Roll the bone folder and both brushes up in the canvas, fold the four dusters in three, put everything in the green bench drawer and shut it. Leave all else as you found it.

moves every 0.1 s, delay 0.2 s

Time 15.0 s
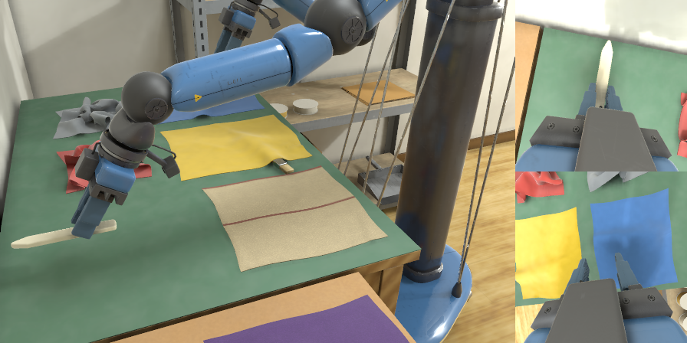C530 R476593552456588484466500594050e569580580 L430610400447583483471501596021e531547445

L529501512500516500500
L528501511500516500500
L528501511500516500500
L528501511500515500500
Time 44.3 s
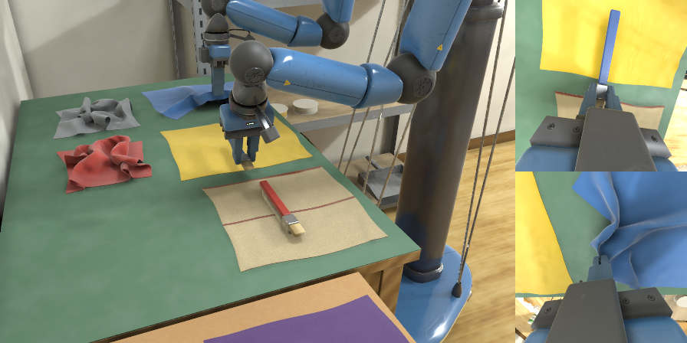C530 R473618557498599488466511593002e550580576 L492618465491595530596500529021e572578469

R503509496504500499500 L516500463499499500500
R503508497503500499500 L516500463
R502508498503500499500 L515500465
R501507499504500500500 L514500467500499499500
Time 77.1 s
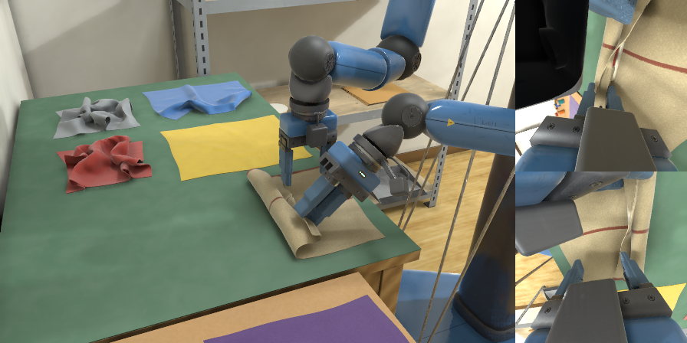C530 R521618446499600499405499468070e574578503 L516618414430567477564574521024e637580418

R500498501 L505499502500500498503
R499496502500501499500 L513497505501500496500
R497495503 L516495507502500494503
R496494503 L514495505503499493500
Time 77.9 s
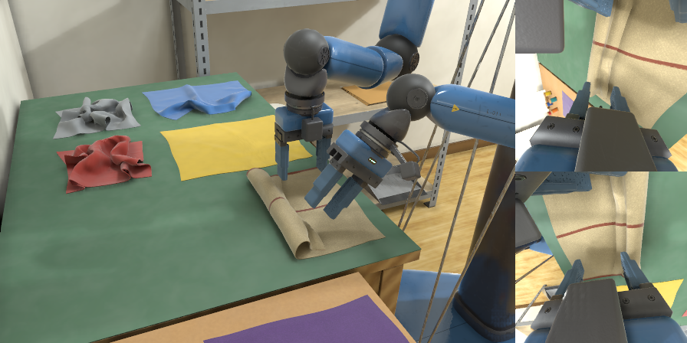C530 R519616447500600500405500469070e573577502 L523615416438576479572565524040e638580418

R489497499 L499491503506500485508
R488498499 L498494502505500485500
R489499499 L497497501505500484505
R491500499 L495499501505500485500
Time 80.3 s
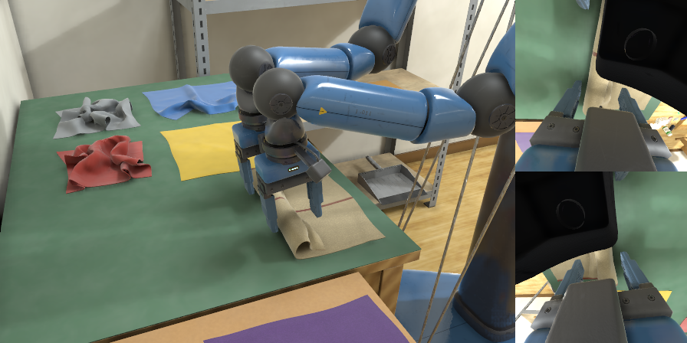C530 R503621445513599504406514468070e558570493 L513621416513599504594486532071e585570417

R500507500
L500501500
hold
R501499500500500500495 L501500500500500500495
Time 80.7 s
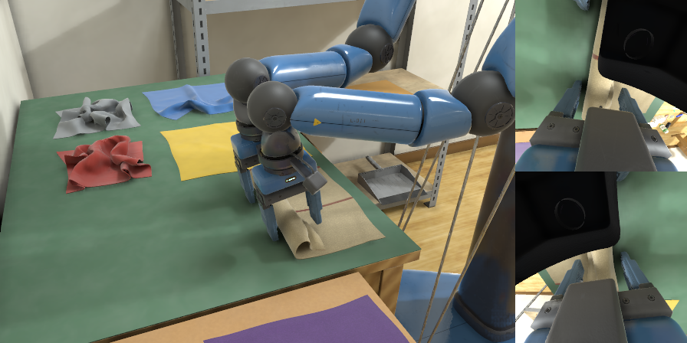C530 R504625445516599505407517468070e556569493 L513625416517598506593482531071e583569417

R500500500 L500500500
R499500500500500500495 L499500500500500500495
R499500500500500500495 L499500500
R500500500500500500495
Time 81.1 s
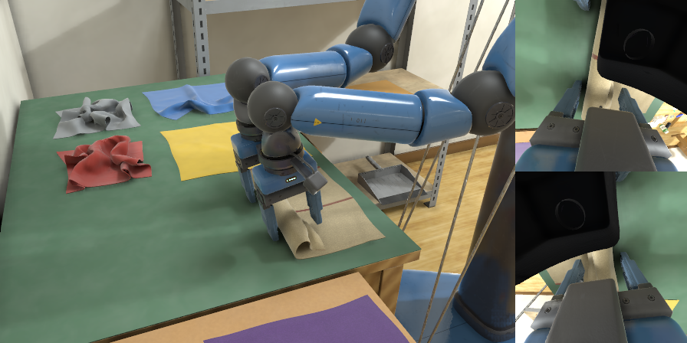C530 R504625445516599505407517468065e556569493 L513625416517598506593482531071e583569417

L501500500500500500495
hold
L500499500
R500499500500500500495 L500499500500500500495
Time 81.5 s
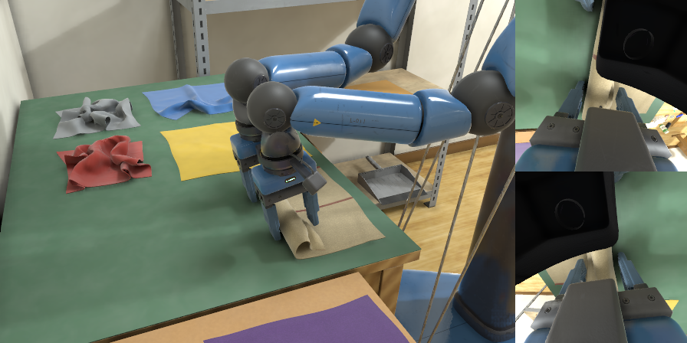C530 R503625445516599505407517468060e556569493 L513625416517598506593482531061e583569417

hold
R500500500500500500495 L499500500500500500495
hold
L500500500
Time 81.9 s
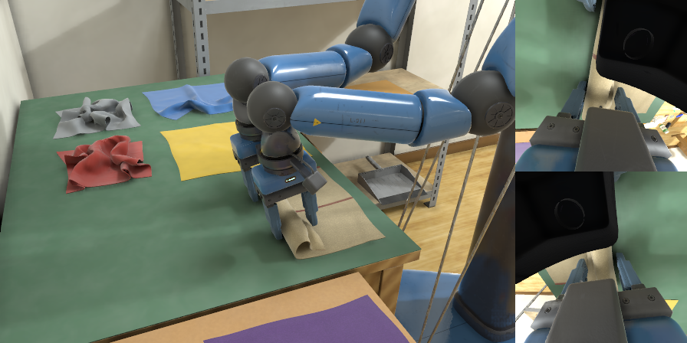C530 R503625445517599505407517468051e556569493 L513625416517598506593482531051e583569417

R500500500500500500495 L501500500500500500495
L500500500
R499500500500500500496 L499500500499500500495
hold
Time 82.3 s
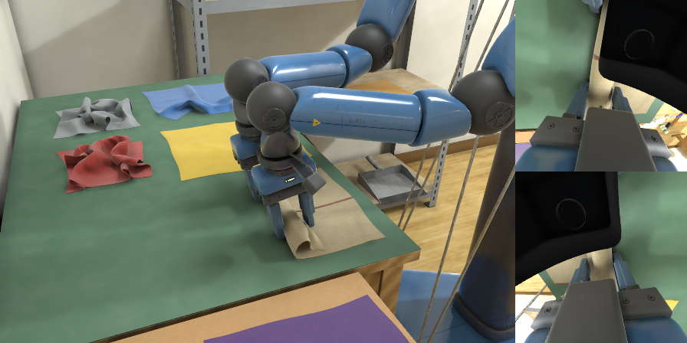C530 R503625445517598505407517468045e556569492 L513625416517598506593482531046e583569417

L500499500500500500500
hold
hold
hold
hold
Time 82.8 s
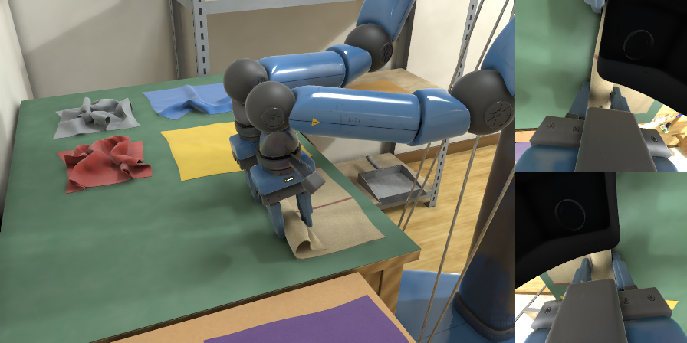C530 R503625445517598505407517468041e556569492 L513625416517598505593483531041e583569417

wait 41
R500499500500500500495 L500500500500500500495
hold
R500500499500500500495 L500500500500500500495
hold
R500500500500500500495 L500500500500500500495
L500500500500500500495
R500499500500500500495
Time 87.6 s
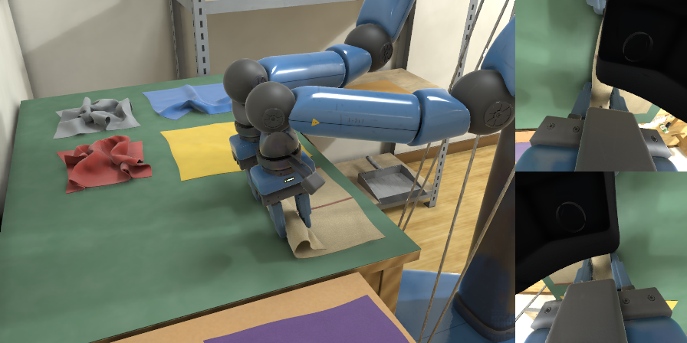C530 R503625445517598505407517468036e556569492 L512625416517598505593483531036e583569417

R500499500500500500497 L500499500500500500495
hold
hold
R500500500500500500495 L500500500500500500495
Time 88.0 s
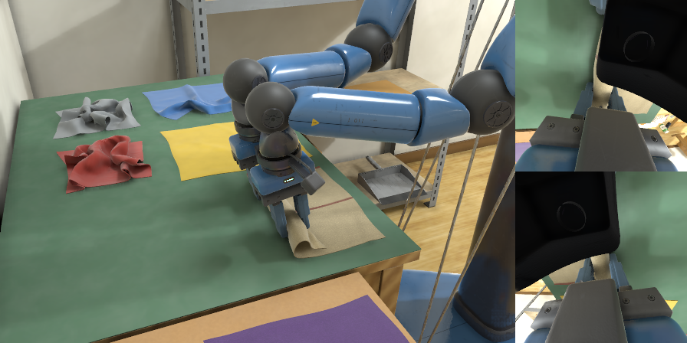C530 R503625445517598505407517468031e556569492 L512625416517598505593483531031e582569417

hold
R500500500500500500495 L500500500500500500495
L500500500500500500495
hold
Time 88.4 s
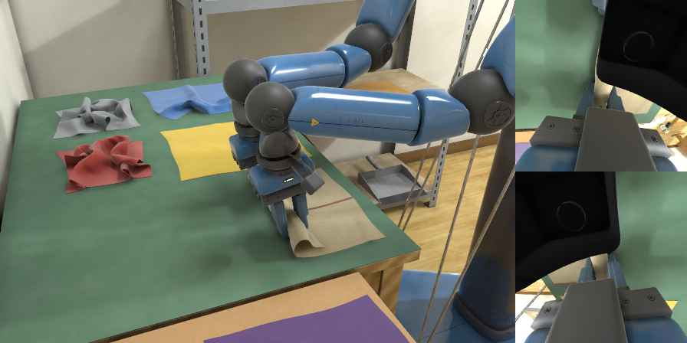C530 R503625445517598505407517468024e555569492 L512625416517598505593482531026e582569417

L500500500500500500495
R500500500500500500495
L500500500500500500504
R500501500500500500495 L500501499
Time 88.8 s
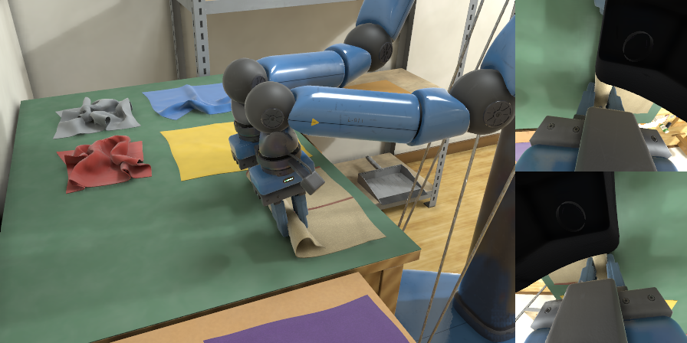C530 R503625445517598505407517468021e555569492 L512625416517598505593483531025e582568417

hold
R500501500500500500495
R500501500500500500504
hold
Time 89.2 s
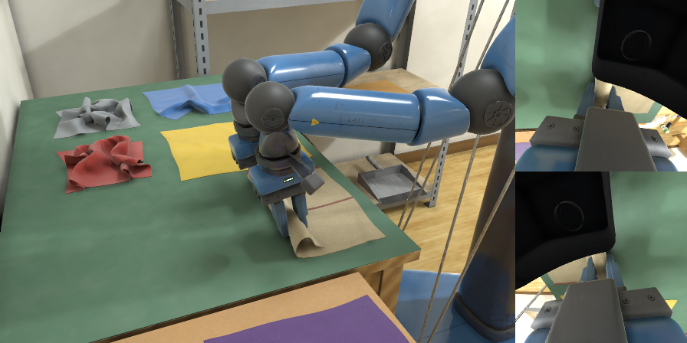C530 R503625445517598505407518469021e555568492 L512625416516598506593483531025e582568417

hold
R500499500498500506500 L499499500498499505500
R500497501496500512500 L499496500496499511500
R501495501495499514504 L501495500495500514500
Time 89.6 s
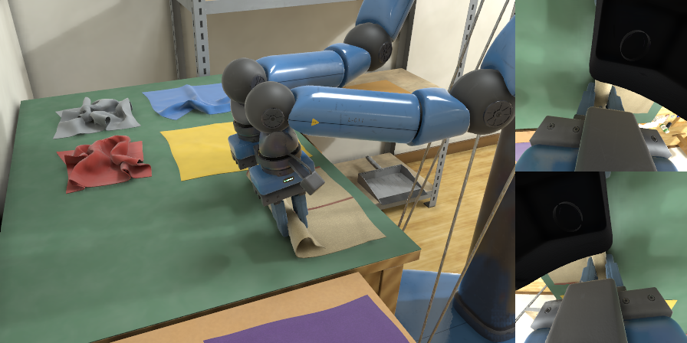C530 R502625445516599505406517469020e555568492 L512625416516599505594483531025e582568417

R502495501496499514500 L501494500495500514500
R501495500496500514504 L500495499495499513504
R500496500495500514500 L499496499495499513500
R499497500495499514500 L499497499495500514500
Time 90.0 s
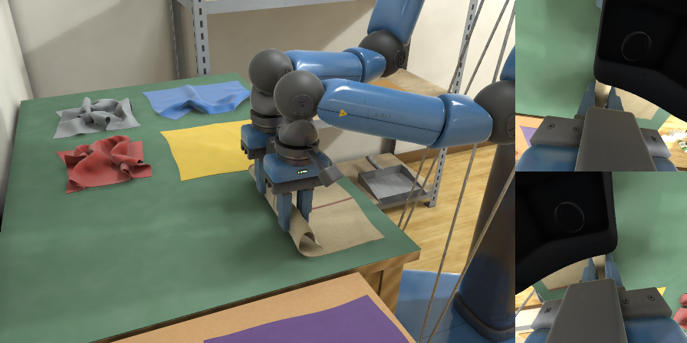C530 R503623445495600499405495468018e564574497 L512623416496600499595504532024e593574418

R500498501496499513500 L499497500495500514500
R500497501496500513500 L499497500495499513500
R500497500495500514500 L499497499495500513500
R500498500495500514500 L499497499495500514500
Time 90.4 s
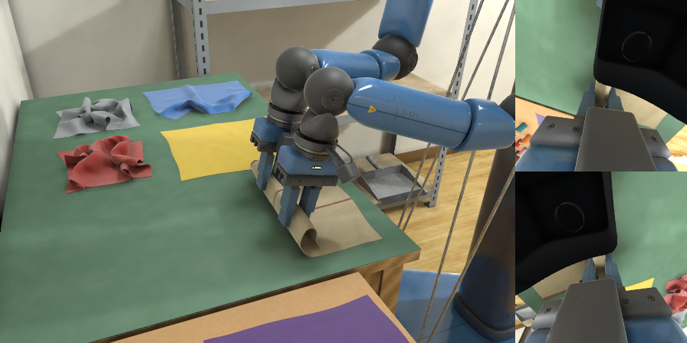C530 R502622445475597492408474469018e573577504 L512622416476597491592526531024e604578419

R500497500495499514500 L499497499495499514500
R500497500496499514500 L499497500495500514500
R500498500496500514500 L499497500496500514500
R500498500495500514500 L500497499496500513500
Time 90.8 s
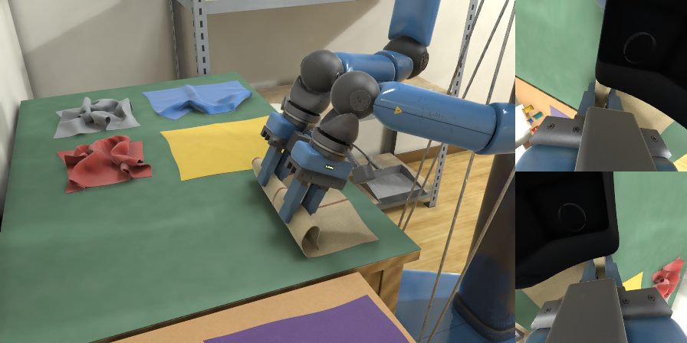C530 R502620445456588485416453472018e581580510 L511620416456589485584546528024e615580420

R499498500495499514500 L500497500495500513500
R499499501496499514500 L499498500495499514500
R499499501496500513500 L499498500496500514500
R499499500495500513500 L500499499496500513500
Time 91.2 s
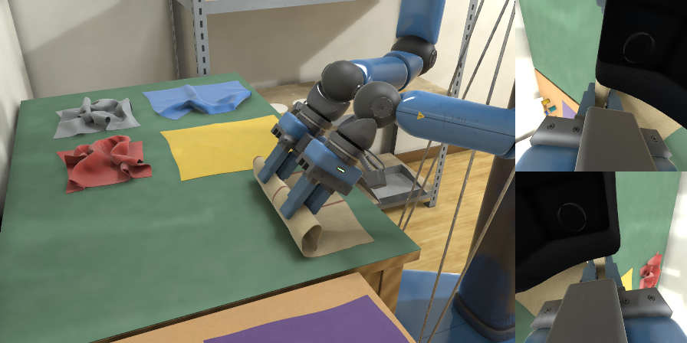C530 R502619445439576479428435476018e588581517 L511619416439577479573564524024e625581420

R499500500495500514500 L500499499495500513500
R500500500496500514500 L500500499495500514500
R501500501496500514500 L500500500495500514500
R501501501496500513500 L501500500496500512500
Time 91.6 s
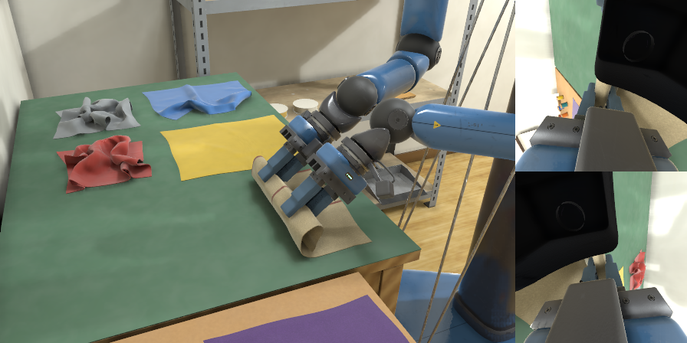C530 R501619445425561475443420481018e593581523 L511619416425561474558579519024e633581418

R502502501496500511500 L502501500496500511500
R503502502497500509500 L504502501497499509500
R506503503498500508500 L506503502497499508500
R507505503498500507500 L508504502497500507500
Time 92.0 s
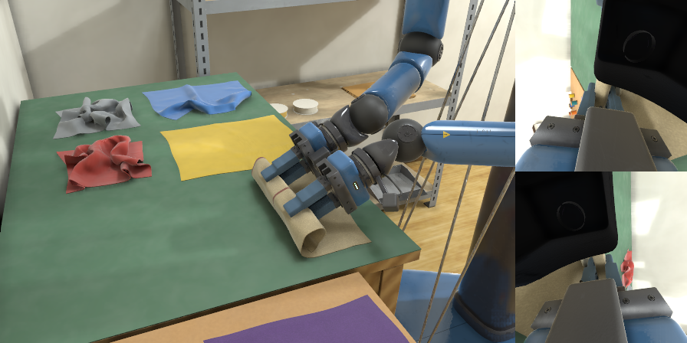C530 R502619445415544471458410486018e595580527 L511619416415545471542589514024e638580417

R507505503498500507500 L508504503498500506500
R505504502499500504500 L506505502499500503500
hold
hold
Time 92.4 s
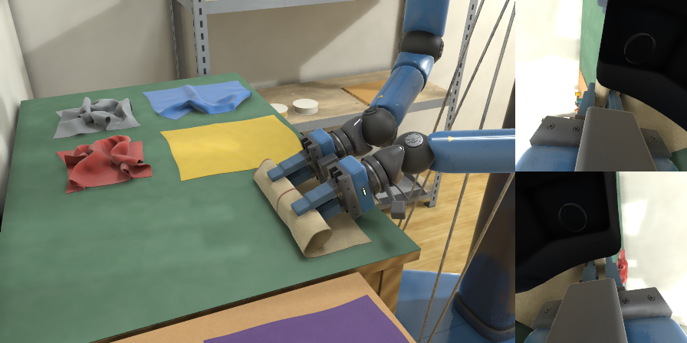C530 R505620446411533470468406489018e596580530 L514620417411534469532594511024e641580416

hold
R500501500501500500500 L500502500501500499500
R500497500500500501500 L500498500500500501500
R499494500500500501500 L500495500
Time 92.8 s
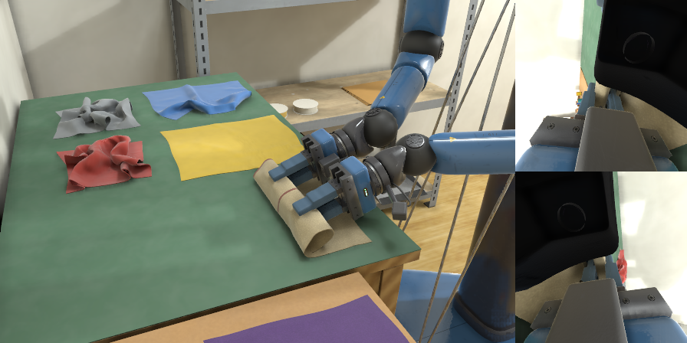C530 R505620446411533470469406490018e597580530 L514620417411533469531594510024e641580416

R498491500500500502500 L499492499500500502500
R499490499499500503500 L500490499500500503500
R500491500 L500491499
R500495500 L500495500500500501500
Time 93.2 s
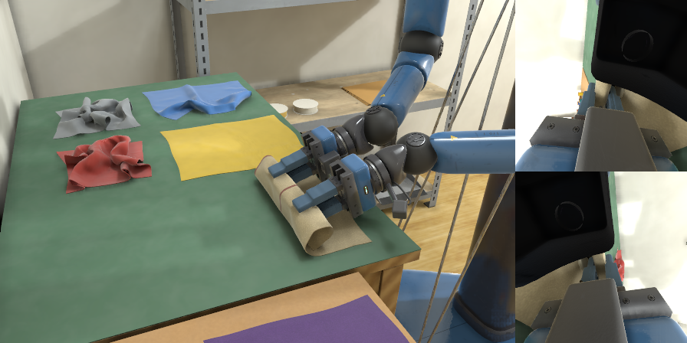C530 R505618446410531470471405490018e597580531 L514618417410531470530595510024e642580416

hold
R499500500
hold
hold
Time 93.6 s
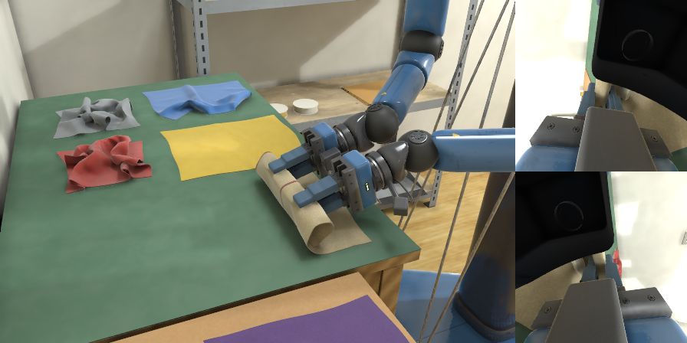C530 R505616446409529469472404490018e597580531 L514616417409529470528596510024e643579415

R502503501501501496500 L503502500501500496500
R506506502503501492500 L507505502502500491500
R510506504503500491500 L511506504503501490500
R512505505503500491500 L513505505503501491500
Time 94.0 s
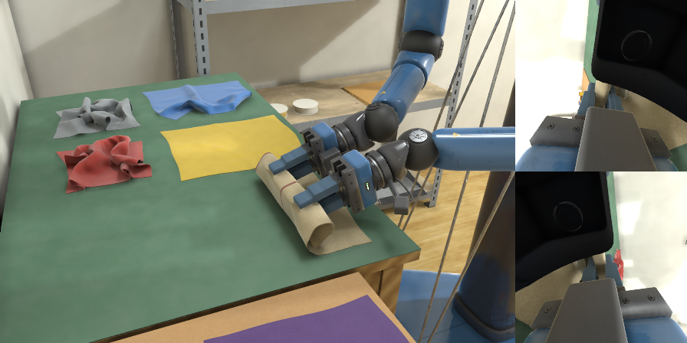C530 R505616446411533470468406490018e597580531 L515616417411533470532594511024e643579415

R511506505503500491500 L512505504503500491500
R509508504503500491500 L509507503503500490500
R506510503504500490500 L506509502504500490500
R502509501504500490500 L503508501504500491500
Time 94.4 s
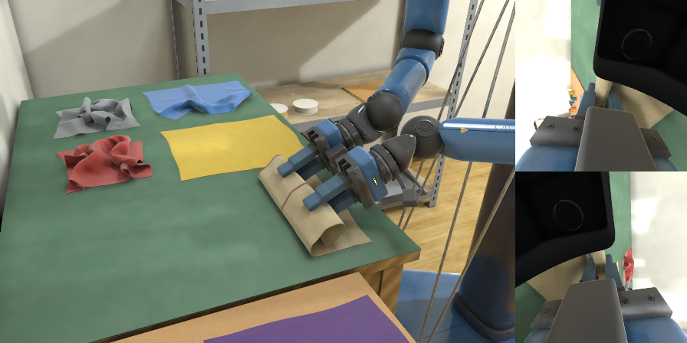C530 R510619448416547471456412485018e598580533 L520619419416547472545588515024e645579414

R498506500503500494500 L498504499502500494500
R494502498 L494501498
R492501498 L492500497
R491500497500500500500 L491499496
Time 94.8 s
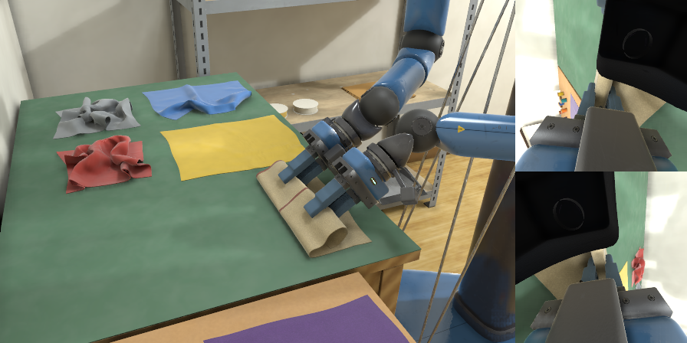C530 R511622448422557474446418482018e598580532 L520622419422557474555582518024e644579415

R491500497 L491499496
R491500497 L492499497
R492500497 L492499497
R492500497 L491499496
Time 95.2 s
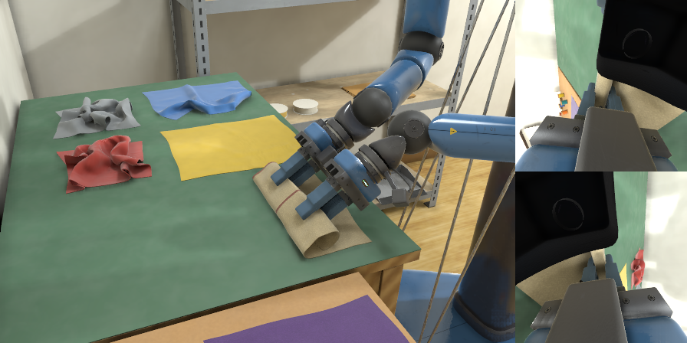C530 R507622446422557473446418482018e596580529 L517622418422557474555582518024e641580417

R492500497 L491499497
R492500498 L493500497
R495499499 L495499498
hold
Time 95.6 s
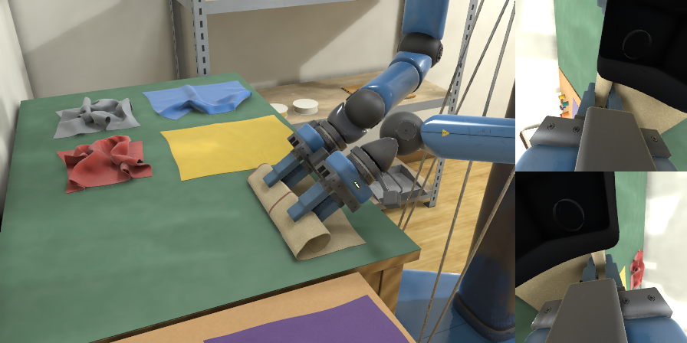C530 R503622445422557474446418482018e595581526 L513622416422557474555582518024e637580418

hold
hold
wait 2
R500501500503500494500 L500501499502499495500
R499501500505500489500 L500501499504499489500
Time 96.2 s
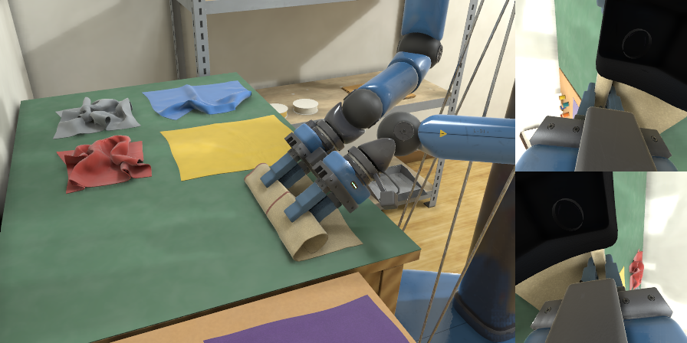C530 R502622445422557474446418482018e594581525 L512622416422557474554582518024e636580418

R499501500505500487500 L499500499505500486500
R499501500505500486500 L499500499505500486500
R500501500506500486500 L500501500504499487500
R500501500506500487500 L500501500504499487500
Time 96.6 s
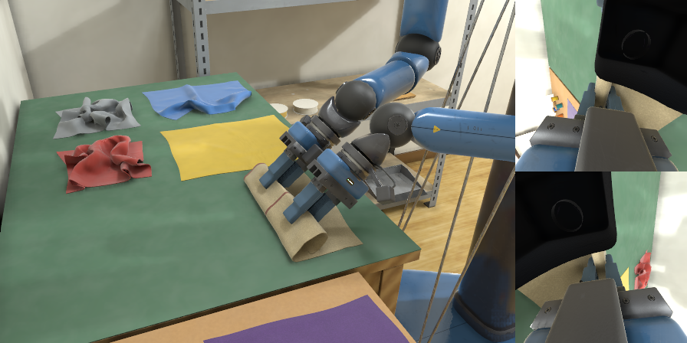C530 R502623445430568476436426479018e592581522 L512622416431568477565573522024e632581419

R500501500505500487500 L499501500505500487500
R500501500505500486500 L499501500505500487500
R500501500505500486500 L500501500505500486500
R500501500505500487500 L500501500505500486500
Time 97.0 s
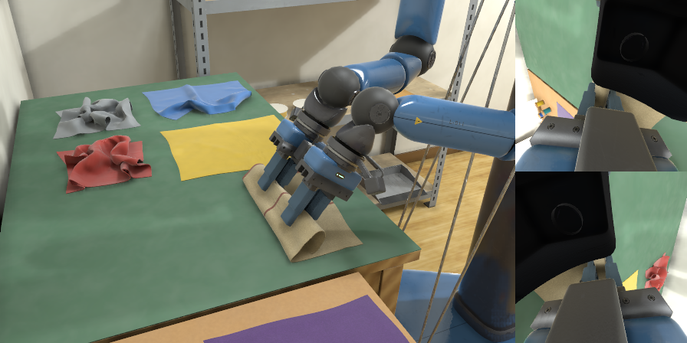C530 R502623445445582482422443474018e586581515 L512623416446582482578557526024e623581420

R500501500505500487500 L500502499505500487500
R500501500505500486500 L500501500504500487500
R500500500505500486500 L500501500504500487500
R500500500504500488516 L500501500504499487511
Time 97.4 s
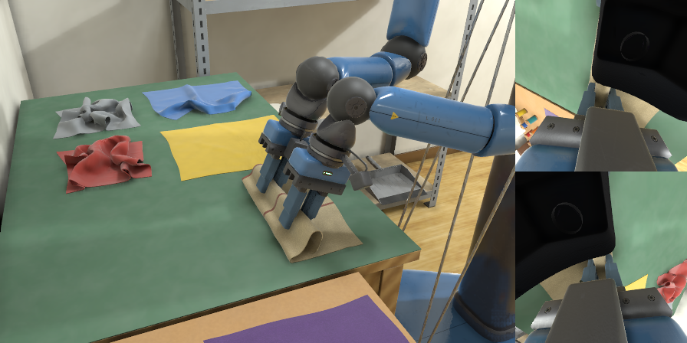C530 R502624445464592489412462471018e579579508 L512624416464592488588538530024e612579420

R499500500502500493500 L500500500503500492500
R500500500501500497500
hold
hold
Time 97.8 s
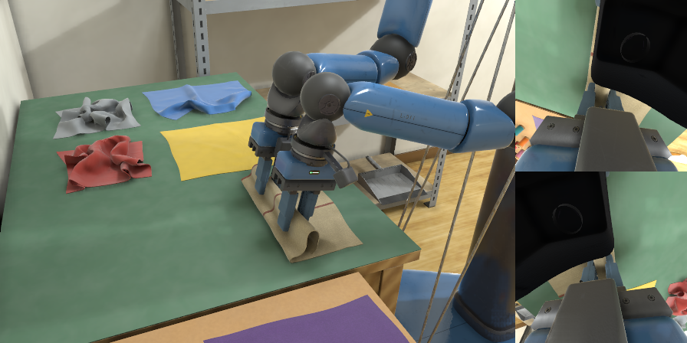C530 R502624445480598493407479469026e572577503 L512624416480598493593521531024e603577419

hold
hold
hold
hold
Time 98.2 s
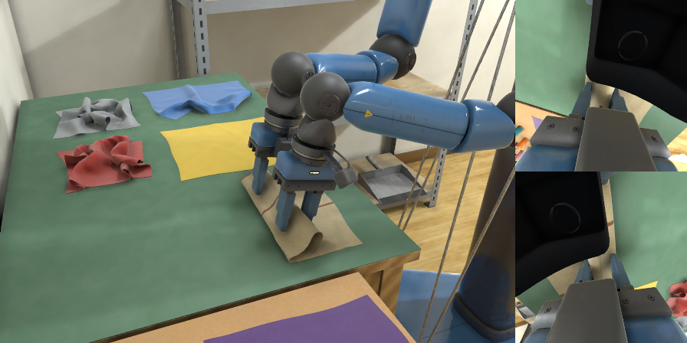C530 R502624445480598494407480469034e571577502 L512624416480598493593521531035e603577419

hold
hold
hold
hold
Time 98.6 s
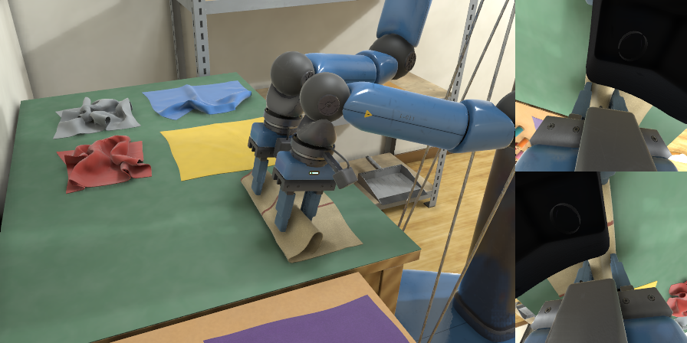C530 R502624445480598494407479469034e571577502 L512624416480598493593521531035e603577419

hold
hold
hold
hold
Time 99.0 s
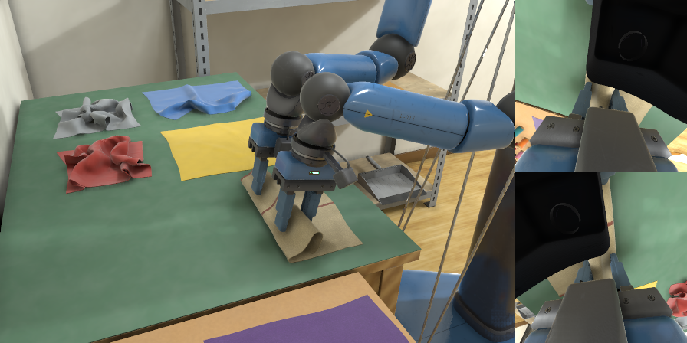C530 R502624445480598494407479469034e571577502 L512624416480598493593521531035e603577419

hold
hold
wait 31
R500499500500500500512 L500499500500500499512
R499496500501500497500 L499496500501500496500
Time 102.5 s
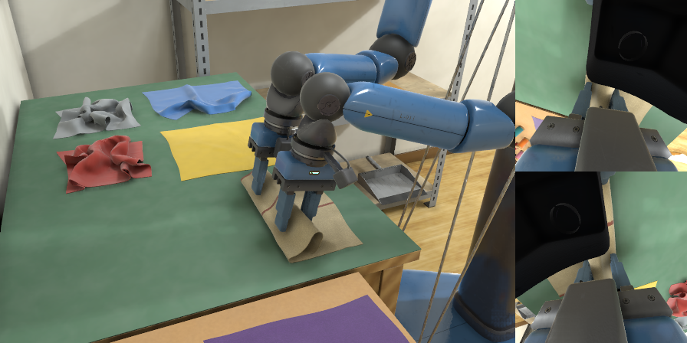C530 R502624445480598494407479469034e571577502 L512624416480598493593521531035e603577419

R499492500503500493524 L499492499503500493524
R499491500503500491500 L500492499503500492500
R499494500503500491523 L500494500503500492529
R500497500503500493500 L500497501502500493500
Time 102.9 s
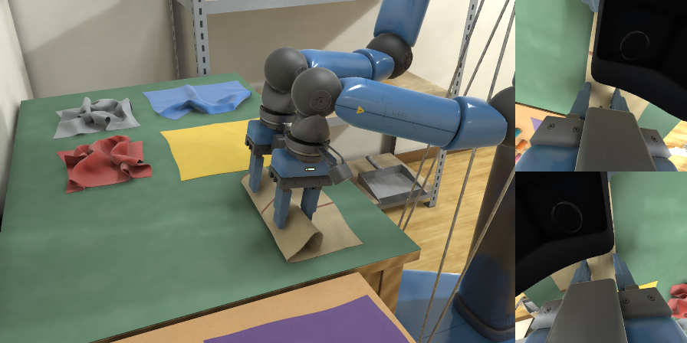C530 R502622445487599496406487468051e569576500 L511622415487599496594514532046e599576419

R500498500502500495509 L500498500502500494510
R501499500501500496500 L500499500502500495500
R501499500501500496500 L500499500501500496500
L501500500
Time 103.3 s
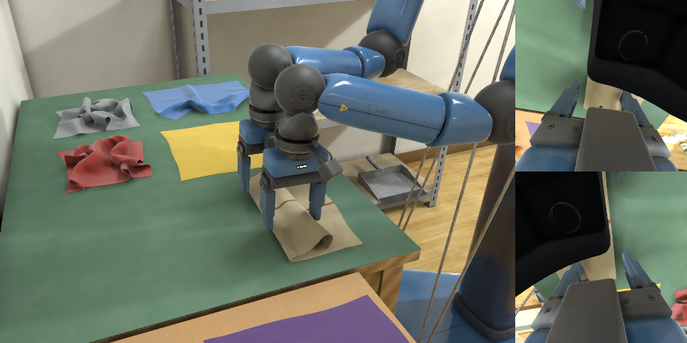C530 R501621445497600500405497468076e564573497 L511620416497600499595503532077e593574418

hold
R500500500
hold
hold
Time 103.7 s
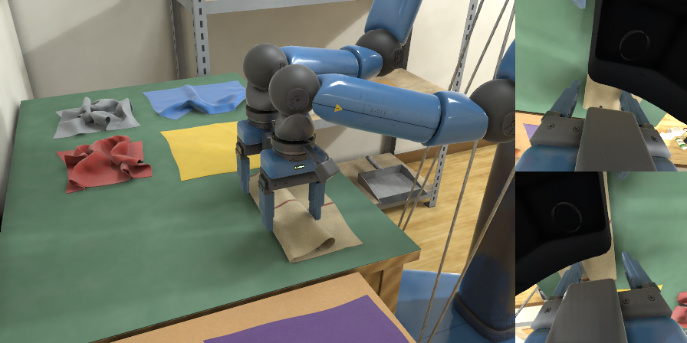C530 R502621445500600500405500468076e562573496 L511621416500600500595500532077e591573418

hold
hold
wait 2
R502495501500500501495 L503495502500500501495
R505491502 L507491503
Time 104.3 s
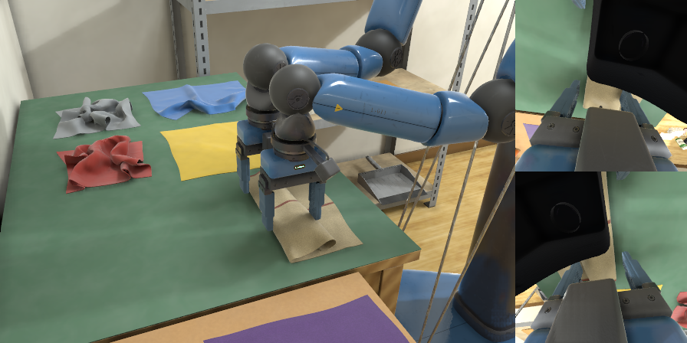C530 R502621445500600500405500468076e562573496 L511621416500600499595500532077e591573418

R509493503499500502495 L511493505500500502495
R512497505499500503495 L514497506499500503500
R516500506499500503500 L518499507499500503500
R519501507499500503495 L519500507499500503495
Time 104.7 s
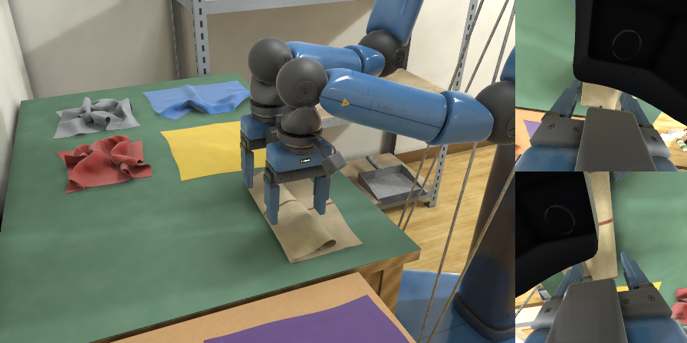C530 R503618445499600500405499468071e564574497 L513618416499600500595502532077e594574419

R519501507499500503495 L519501507499500503500
R518502507499500503500 L518502507499500503495
R516505506499500502495 L516505507
R514508505499500501500 L514509506500500501495
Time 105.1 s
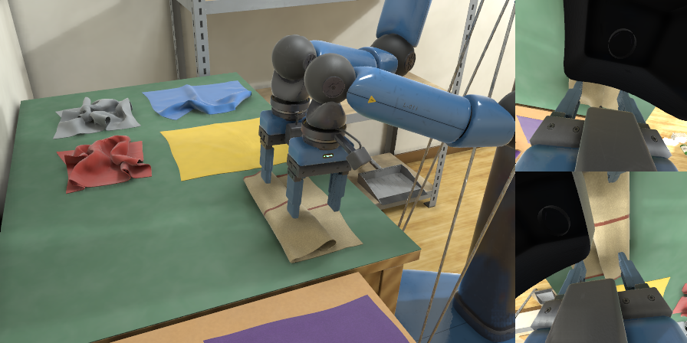C530 R511618448493600498405493468062e572577503 L522618420493600498595507532067e604578420

R508511503499500501495 L509511503500500501500
R504512502 L504511501500500501495
R501511500500500500495 L501511501
R500511500 L501511501500500500495
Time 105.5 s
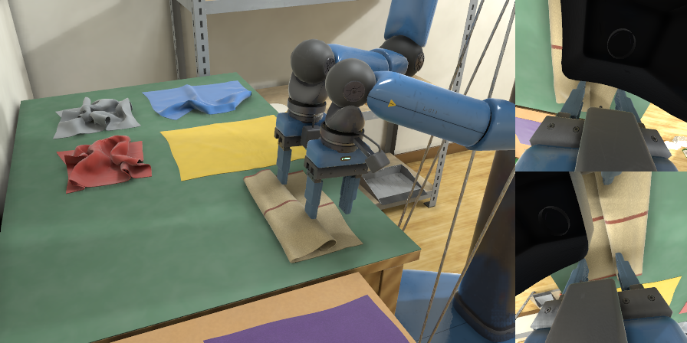C530 R517622450490599497406490468052e578579508 L528622422491600497594510532057e612579420

R500507500500500500495 L500507500
L500502500500500500495
R500500500500500500495
L500499500500500500495
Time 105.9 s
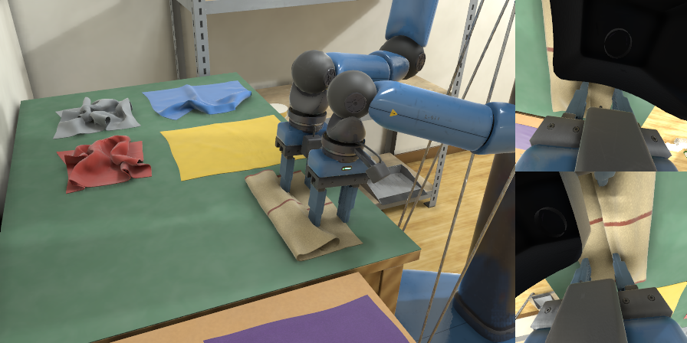C530 R517626450490599497406490468042e579579508 L528626422490599497594510532047e613580420

R500500500500500500495
L500500500500500500495
R500500500500500500495
L500500500500500500495
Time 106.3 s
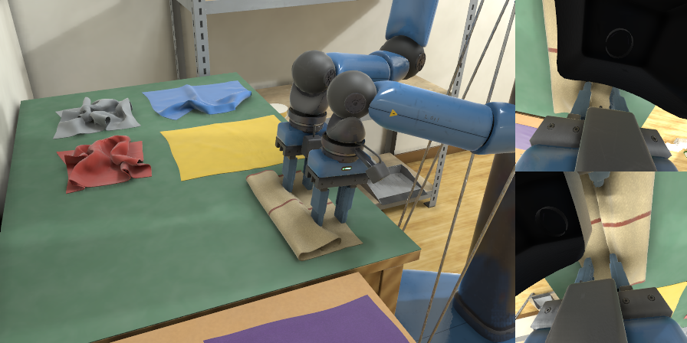C530 R517626450490599497406490468032e579579508 L528626422490599497594510532037e613580420

R500500500500500500495
L500501500500500500495
R500500500500500500495
R500501500 L501501500500500500495
